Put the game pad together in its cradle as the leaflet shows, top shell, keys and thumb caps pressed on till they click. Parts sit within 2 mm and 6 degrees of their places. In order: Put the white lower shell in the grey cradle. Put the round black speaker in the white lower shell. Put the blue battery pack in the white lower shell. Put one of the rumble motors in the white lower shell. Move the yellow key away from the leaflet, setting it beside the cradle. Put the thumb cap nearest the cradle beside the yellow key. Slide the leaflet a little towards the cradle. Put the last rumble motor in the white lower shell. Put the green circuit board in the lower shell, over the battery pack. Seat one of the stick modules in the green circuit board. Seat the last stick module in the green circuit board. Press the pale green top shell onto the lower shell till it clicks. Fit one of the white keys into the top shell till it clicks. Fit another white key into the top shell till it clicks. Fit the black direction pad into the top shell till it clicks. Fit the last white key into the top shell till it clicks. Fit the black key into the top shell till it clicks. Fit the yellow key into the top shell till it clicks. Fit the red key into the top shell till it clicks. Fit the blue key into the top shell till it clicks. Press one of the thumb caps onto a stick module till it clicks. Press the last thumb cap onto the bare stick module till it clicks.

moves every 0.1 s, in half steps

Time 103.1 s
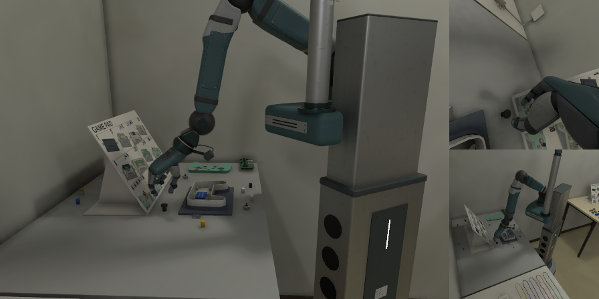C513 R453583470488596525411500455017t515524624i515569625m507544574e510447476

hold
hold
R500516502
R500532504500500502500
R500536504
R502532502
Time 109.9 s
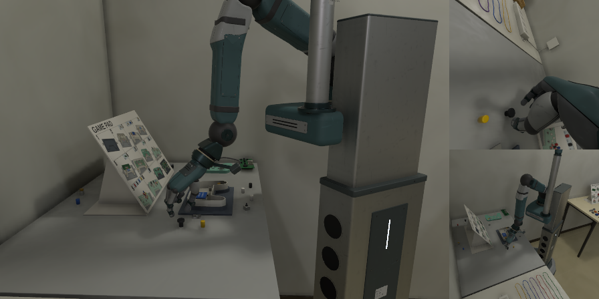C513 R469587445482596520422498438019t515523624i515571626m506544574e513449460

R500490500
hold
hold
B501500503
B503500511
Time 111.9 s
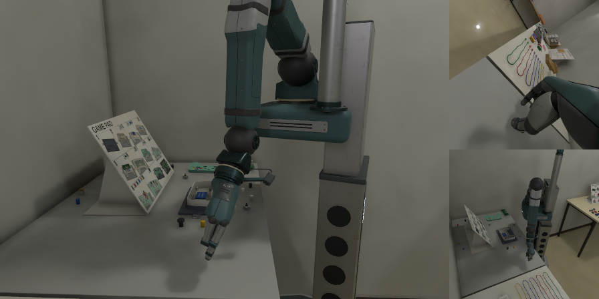C513 R494586394474596504479499402019t515523624i515571626m506544574e518448435

B510501535
R500500502 B507500524
B503500512
R500500502 B505500508
B516501515
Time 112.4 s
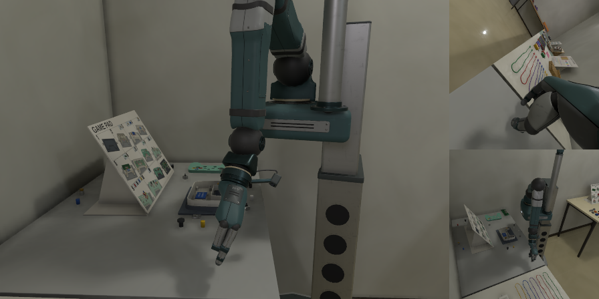C513 R498586391473596502486499401019t515523624i515571626m506544574e519448433

R498500500 B531501529
B544502539
R498500500 B553502547
B556503551
B553503550
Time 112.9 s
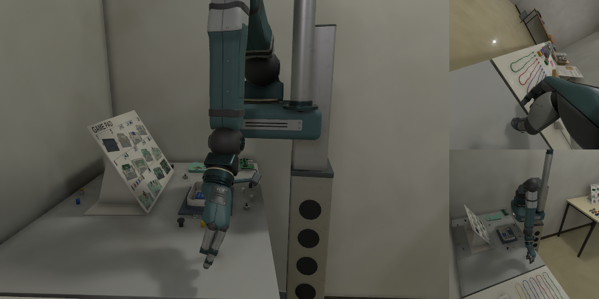C513 R491586388474596498503499400019t515523624i515571626m506544574e506448433

B546502542
B534501529
B519501517
R502500500
hold
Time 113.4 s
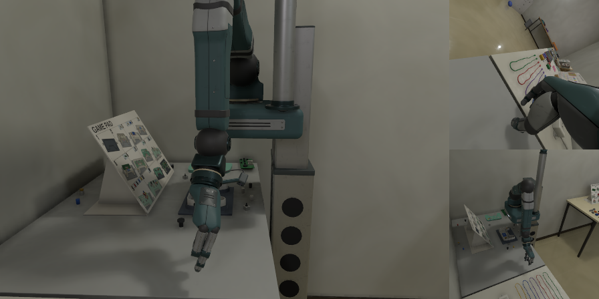C513 R487586387474596496511499401019t515523624i515571626m506544574e497448432

hold
hold
R498500502
hold
hold
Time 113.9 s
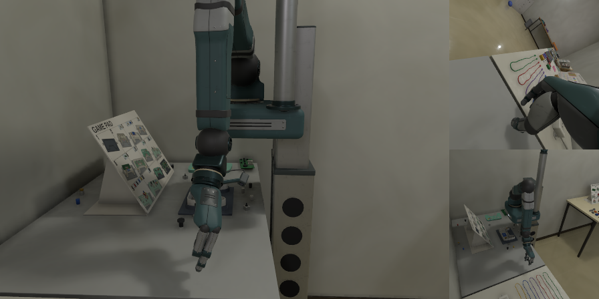C513 R487586387474596496511499401019t515523624i515571626m506544574e497448432

hold
R483488511504508496500i500499500 B500500500
R464476524507516492500t501506499i501493498m500500499
R445466538509524491500t500502501i500498500m499500500
R435462548511530489500t501508499i501492498m500500499
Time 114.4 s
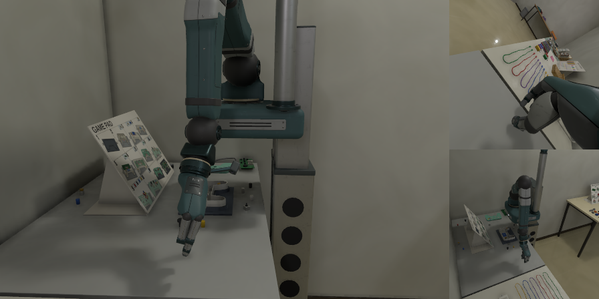C513 R481582392478598503500503400014t515526624i516567625m506544574e494443437

R432456554511534487500t500498501i499502501m500500501
R432452560511534487500t500498500
R432450564509534489500
R433448568509534489500
R433444570507534490500
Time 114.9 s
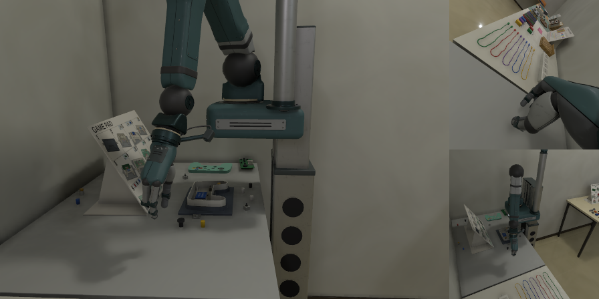C513 R463568409494599516467513407016t515525624i515568626m506544574e487430453

R435442574507536490500
R437442578507536490500
R439440578505536490500
R439440580505534492500
R438440582505534492500
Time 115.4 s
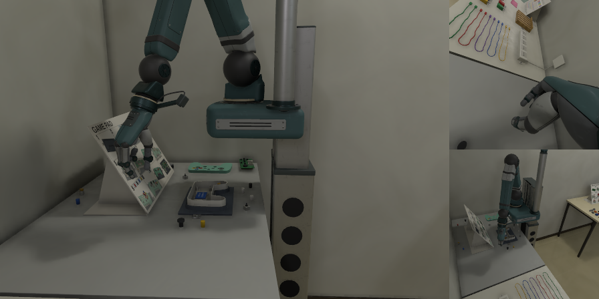C513 R448552429509598519440521423016t515525624i515568626m506544574e487418473

R442442584505534492500
R442442586505536492500
R440442586505536492500
R440444588505536492500
R442446590503534492500
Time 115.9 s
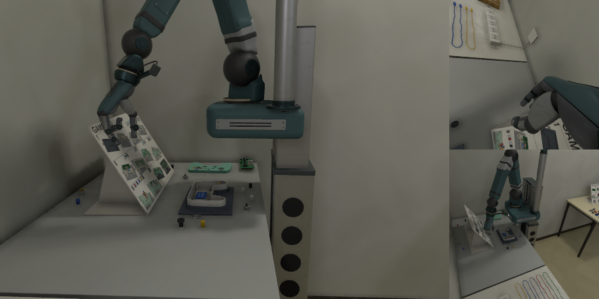C513 R436538448521596517421527445016t515525624i515568626m506544574e494413489

R442448590503534492500
R440450592503534492500
R438452594503534492500
R436458594503532490500
R436462596503532490500
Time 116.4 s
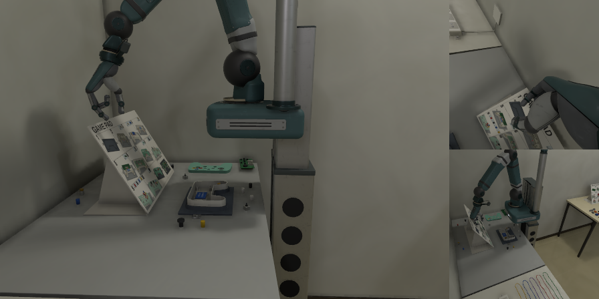C513 R419524473534593509410536476016t515525624i515568626m506544574e495411497

R433468598503532488500
R431476598501530488500
R430492596501528488500
R434508590501526488500
R454526565501518492500
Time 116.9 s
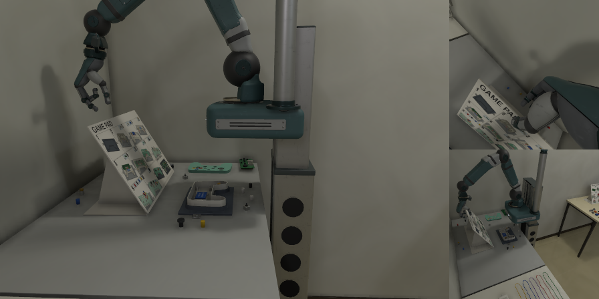C513 R403521495546589499411546500016t515525624i515568626m506544574e482415501

R474536536500508496500
R489526515
R496510506500500500500
R500502504
hold
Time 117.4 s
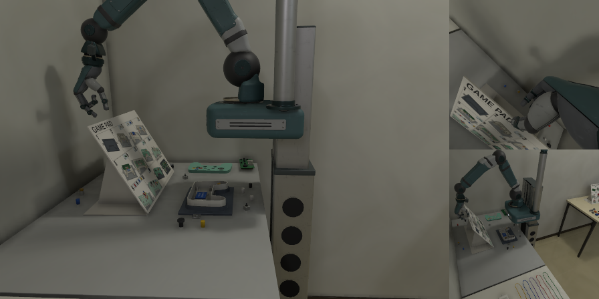C513 R401526498547588498412547502016t515525624i515568626m506544574e476418502

hold
hold
R506512500
R514524499
R518532499
R518532499
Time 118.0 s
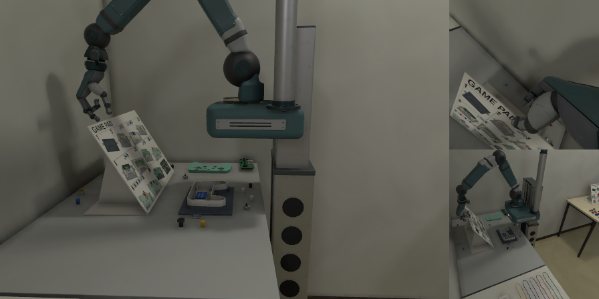C513 R403530498547588499412547502016t515525624i515568626m506544574e476418502

R518528499
R516524499
R508514501
R504506500500502500500
hold
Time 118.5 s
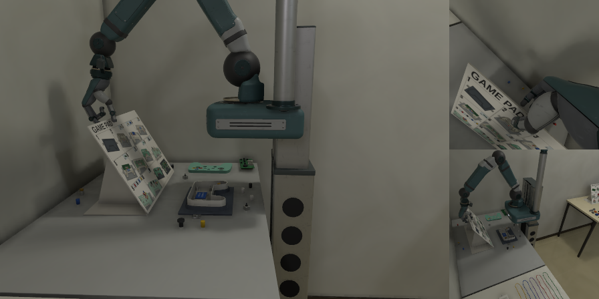C513 R406535498547588498412547503016t515525624i515568626m506544574e475418502

Rt500505500i500494500
hold
Rt500505500i500494500
Rt500504500i501494500
Rt500504500i501494500
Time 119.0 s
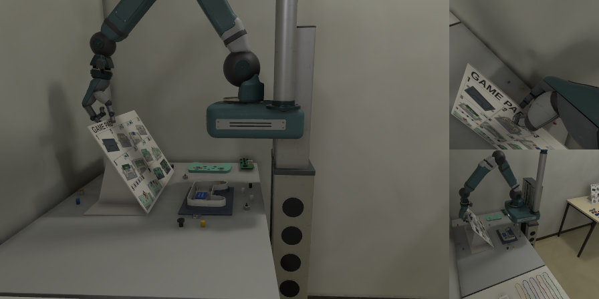C513 R406535498547588498412547503007t516530624i515562626m506544574e475418502

Ri501494500
Rt499504500i500494500
Rt499504500i500494500
Rt500504500i501494499
Rt500504500
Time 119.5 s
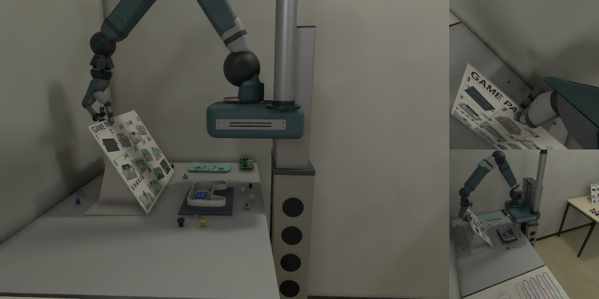C513 R406535498547588498412547503000t515535624i516554626m506544574e475418502

Rt500501500i500498500
Rt501504499i501495499m500500499
Rt501508497i501491497m500500497
Rt501510497i502489496
Rt501510497m500500497
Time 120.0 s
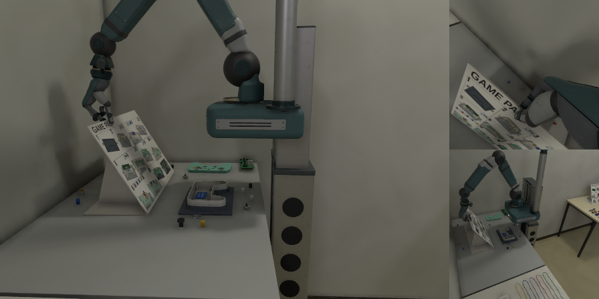C513 R406535498547588498412547503000t515537624i517551625m506544572e475418502

Rt501510497i502489496m500500497
R510500501m500500497
R520500499m500500497
R526500498
R526500498m500500497
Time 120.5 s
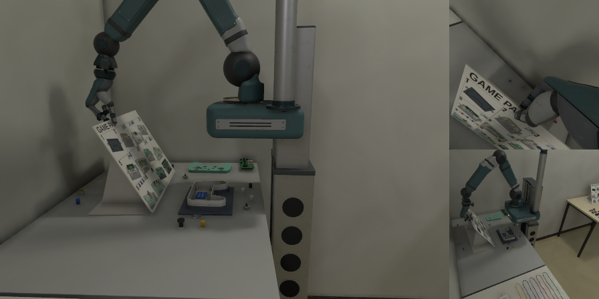C513 R410535498547588498412547503000t515537624i517550625m506544568e477417502

R526500500
R524500500m500500497
R524500500
R522500499m500501498
R514500499
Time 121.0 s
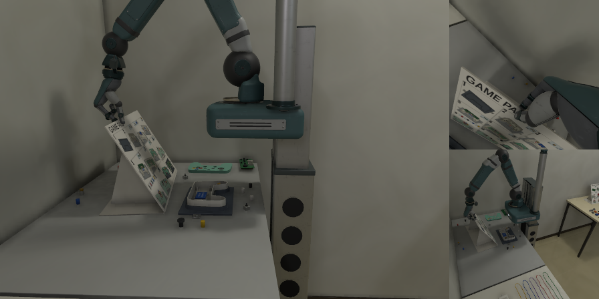C513 R416535498547588498412547503000t515537624i517550625m506544564e482415502

hold
hold
hold
R510498499
R518498497500498500500t501508497i501492497m500500499
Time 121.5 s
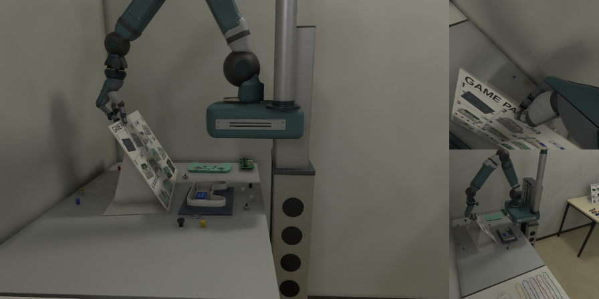C513 R418535497547588498412547503000t515537624i517550625m506545563e483415502

R514498497t500503499i500497499m500500499
Rt500499500i500501500m500500501
Rt500497500i500503500m500500501
Rt500495500i500504500
Rt500489500i498514499m500499505
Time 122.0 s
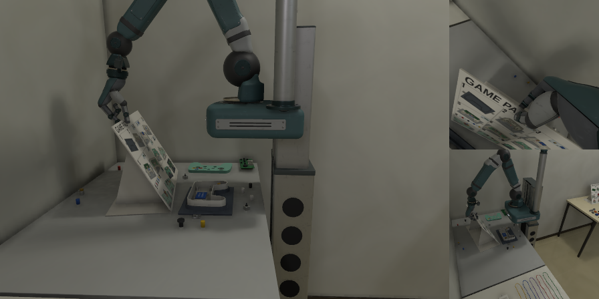C513 R419535497547588498412547502001t515534624i517554625m506545564e484414502

Rt500494500m500497505
Ri499509500m500499504
Ri500502500m500500502
Rm500500502
Ri500499500m500500502
Rm500500502
Rm500500502
Rm500500502
